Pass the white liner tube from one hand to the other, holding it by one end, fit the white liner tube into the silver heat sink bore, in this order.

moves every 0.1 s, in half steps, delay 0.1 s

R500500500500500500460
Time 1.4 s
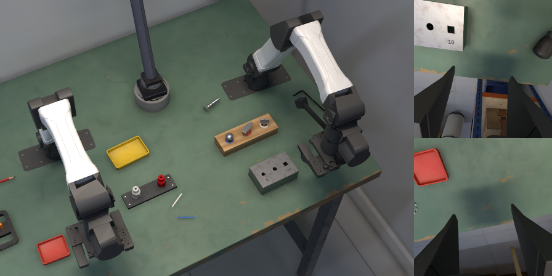C556 R445866426500600502591499540075 L579868486498600501591501541075

R513500510498508500460
R535500527496520499468
R562502551496536499500
R589506574496552499500
R610504587492566499500
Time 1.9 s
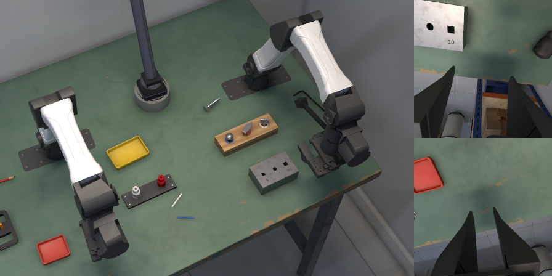C556 R450868432500600504595499532028 L579868486498600501591501541075

R615508588490578499500
R618514584490586499500
R617520578490592499500
R617530574490594499500
R618540572490594499500
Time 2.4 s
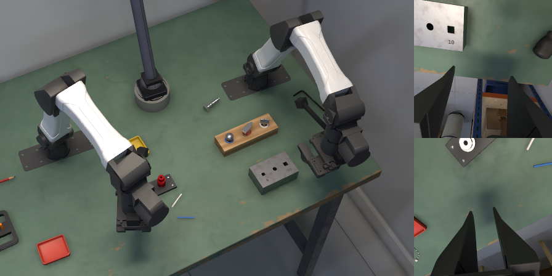C556 R470872450499600503600501494028 L579868486498600501591501541075

R606554565490588499500
R592572552494580503500
R570576535496566503500
R550570517496552503500
R531560506496538503500
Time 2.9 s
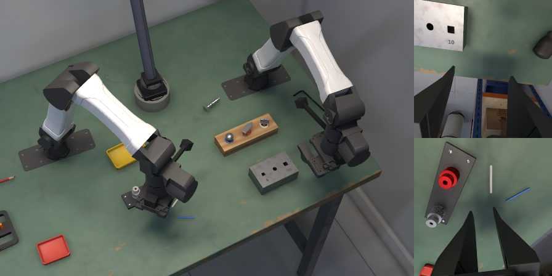C556 R485881462499600502590502457028 L579868486498600501591501541075

hold
hold
hold
R503516496
R498524498500504502500
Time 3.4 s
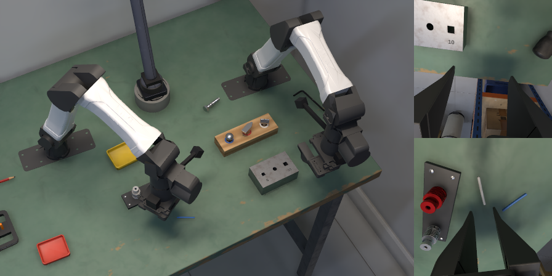C556 R488885462499600501585501448028 L579868486498600501591501541075

R496534497
R495546495500504502500
R497552496
R499550494
R501544494500504500500
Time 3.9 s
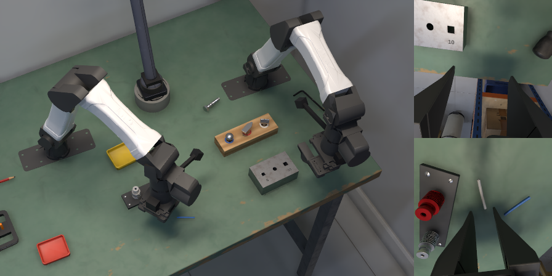C556 R487889462499600501585502447028 L579868486498600501591501541075

R501536494
R499532496
R498530498
R496530497
R496528499
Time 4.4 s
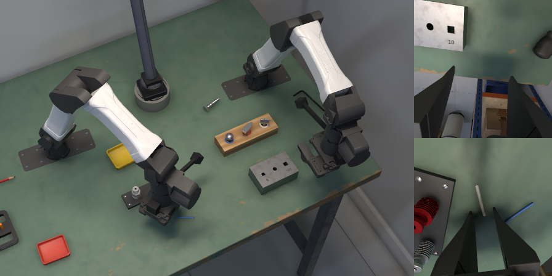C556 R488892461500600500585500447028 L579868486498600501591501541075

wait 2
R496528499500502502472 L500500500500500500460
L500500500500500500460
L500500500500500500466
R505528491
hold
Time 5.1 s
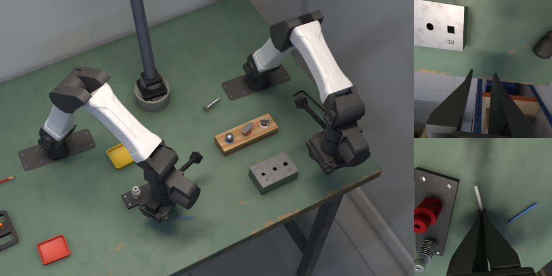C556 R487892462500600501585501447003 L579868486498600501591501541028

hold
R499504496502502500500 L486492498494498497500
R501462496507500495500 L463480493485492492500
R504430499519498492500 L431466487472486486500
R504406501534498488500 L398450480456480480500
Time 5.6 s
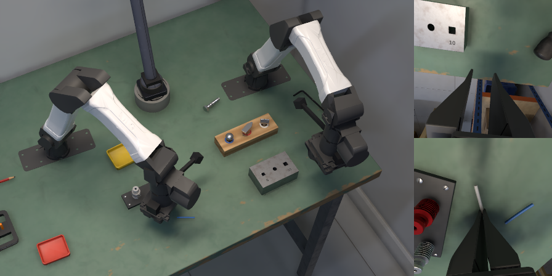C556 R487891462501600503585501447003 L576868487499600499591501542028

R508390503545498484500 L379436472444474479500
R504390515555498479500 L371434465438466480500
R496404530565496478500 L374442459437460486500
R495416538572496475500 L373454457437456490500
R498430542574500472500 L371460457438456496500
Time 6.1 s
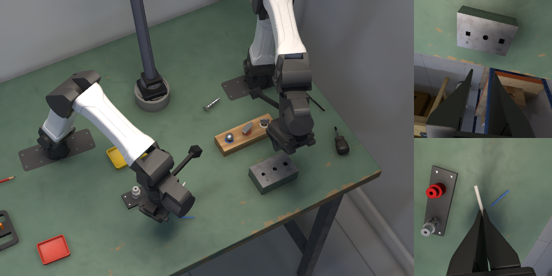C556 R490872459514596525585501447003 L550857484510594468587507549028

R500444544573502467500 L371460455436454500500
R507456539569506463500 L369458454435454505500
R518464529562508456500 L367458454432454509500
R526472520557510453500 L367468452434454513500
R524478515550512454500 L367484450437456516500
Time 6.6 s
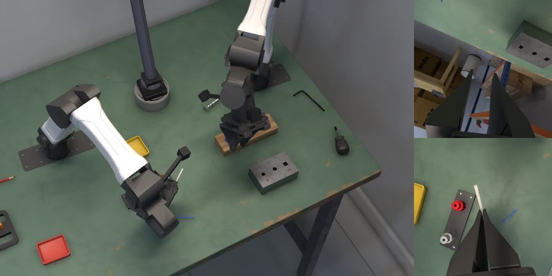C556 R490864463532577555584504445003 L522852479515580442579525555028

R521484511544512459500 L376492449439458518500
R520488505533510466500 L389494451445462521500
R516490500524508473500 L411498454451466520500
L437498461461472517500
L462494469470478514500
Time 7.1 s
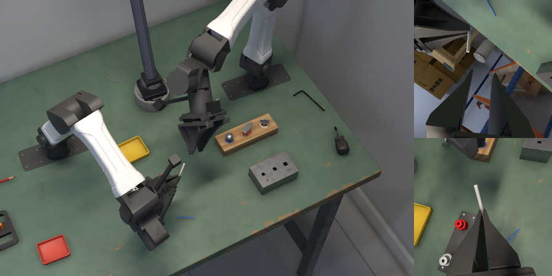C556 R493862465546560566581501442003 L500852475517563424568548556028

L481494475
hold
hold
hold
L495508493498496498490
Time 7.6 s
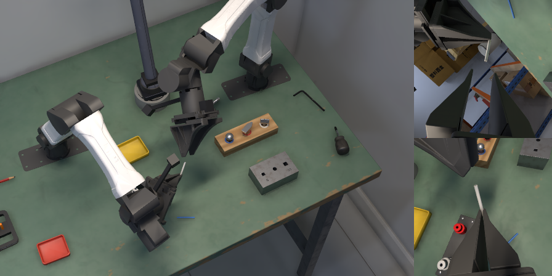C556 R493861465548558566581499442003 L497849472519557420562556555028

L489506490499496496500
L484510486497496496500
L481512479497496496500
L481512475495494495500
L483512474
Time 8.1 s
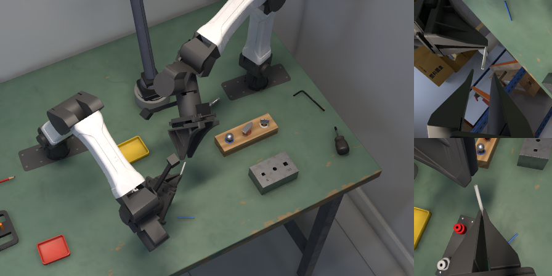C556 R493861465548558566581499442003 L496853471521558421564553556018

L488522480494494497500
L498530488499496496500
L501526492
L503524496
hold
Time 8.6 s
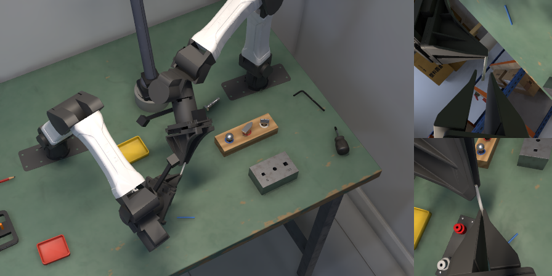C556 R493861465548558566581499442003 L495856469523557421564552556018

hold
L502516498501498496482
hold
hold
hold
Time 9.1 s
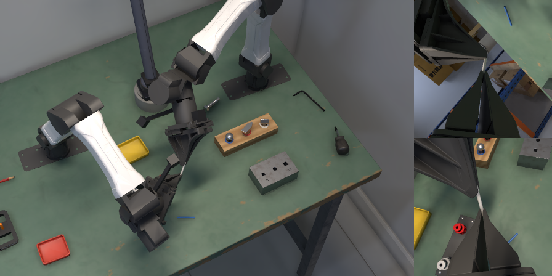C556 R493861465548558566581499442003 L495856469523557421564553556003

hold
hold
R502510498506502499540
R502510498506502499540
R502510498506502499534
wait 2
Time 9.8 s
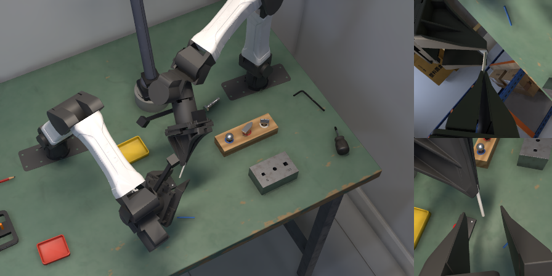C556 R493861465548558566581499442050 L495856469523557421564553556003

hold
R491500493502506500500
R472486486498510502500
R447478477492516501500 L492516501505504493500
R420476467486526498500 L473514503514514488500
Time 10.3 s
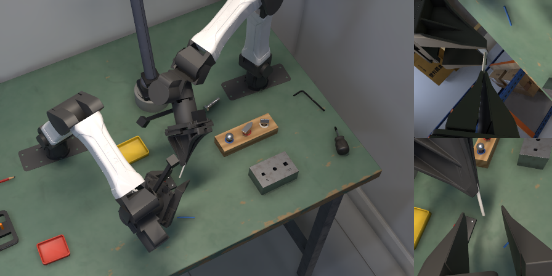C556 R492862464549558566580500440050 L495856469523557421564553556003

R400478467480530495500 L449516501523526479500
R388492475478534497500 L423510500530538470500
R387510487480532499500 L407510500537546467500
R387526497480530499500 L404518506542552459500
R387530501480528501500 L410534512546552456500
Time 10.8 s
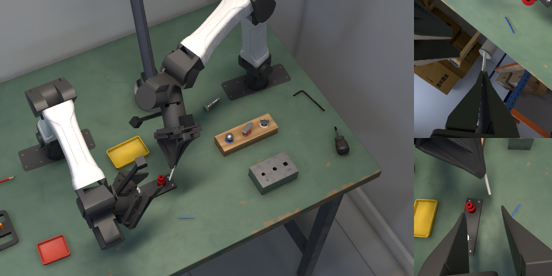C556 R474859460562560550565496424050 L484856467518562424576540551003

R387532501480528501500 L415546519549554450500
R393530502480526501500 L424556522549552450500
R402528505482520502500 L436560526546548454500
R420524512486514502500 L452562524539540461500
R439516518492508501500 L467558520530530472500
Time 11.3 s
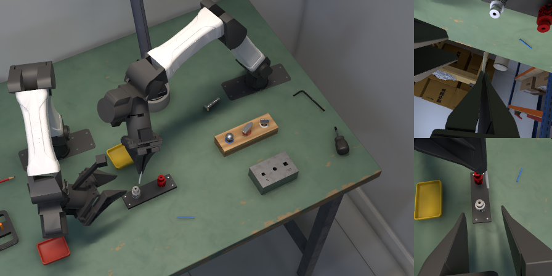C556 R454864459570563532548492412050 L466860465513573433593513533003

R459508523496502501500 L482548516521522481500
hold
hold
R492500515 L493512505
R492500513500498502500
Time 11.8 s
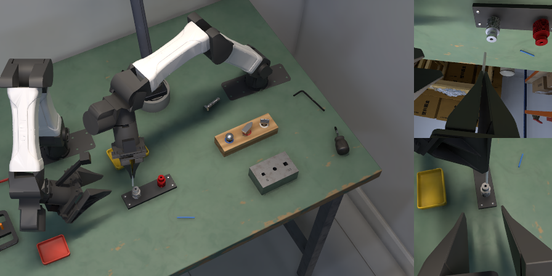C556 R449865461572564528545489411050 L463865466514577438597502524003

hold
L496504503502502500500
R495500509 L500494502500502502500
L502492502497500504500
L506498501499500504500
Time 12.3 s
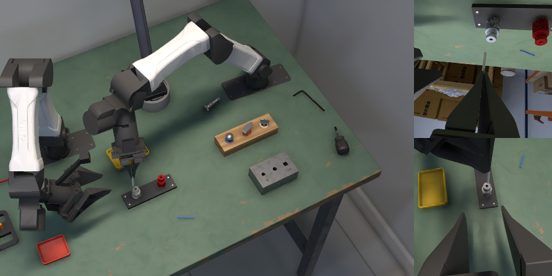C556 R448865461572564529545489411050 L463865466514577438597502524003

L508502501
L508500503499500504500
L504494503499502506500
L502488500
L500484500
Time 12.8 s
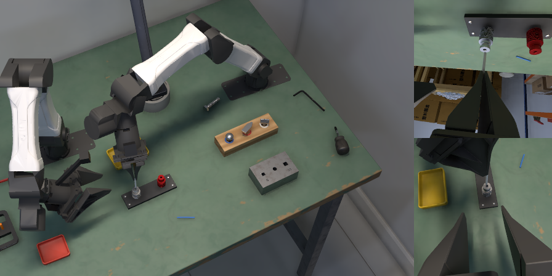C556 R448865461572564529545489411050 L465870467516578440597499525003

hold
hold
hold
L503482494496496503500
L505486493494492503500
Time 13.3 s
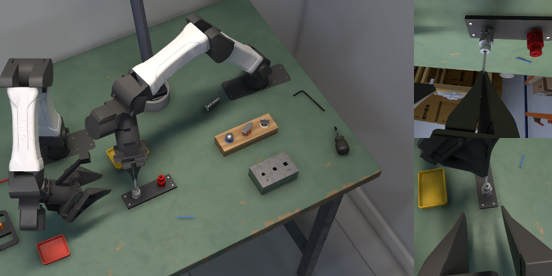C556 R448865461572564529545489411050 L465870467515578440597500525003

L505488493494488503500
L505486491493488505500
L507486491494488503500
hold
hold
L507488495496498499500
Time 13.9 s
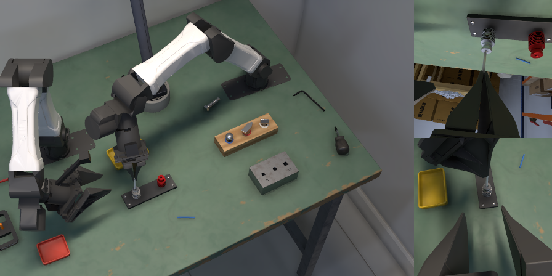C556 R448865461572564529545489411050 L465870467516578439596502528003

L504488497498502498500
L506488497497502496500
L509488495
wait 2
L506508497499500496500
L506524499503498494500
L506534499503498492500
L506540499505498493500
L506544499505498491500
L508544499
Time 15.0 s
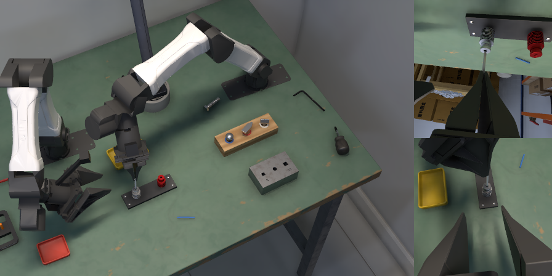C556 R448865461572564529545489411050 L465871467517578440596501528003

L508540499
hold
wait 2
L508534503505500491500
L505540507
L507548511506500489500
